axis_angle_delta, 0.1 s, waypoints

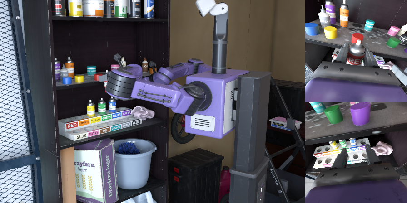R 525 -67 1099, 90 -21 -39, -23 -97 0, 55. L 574 139 1171, 95 -24 -20, -24 -97 0, 45. Base. Camera -499 1412 1422, 52 -83 -22, -85 -53 0

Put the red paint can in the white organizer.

right position: -1.8 -0.6 4.6; rotation: 0.14 0.98 -0.11 4.6
left position: 1.1 2.7 -5.8; rotation: 0.15 0.38 -0.91 1.5; gripper: 3.5
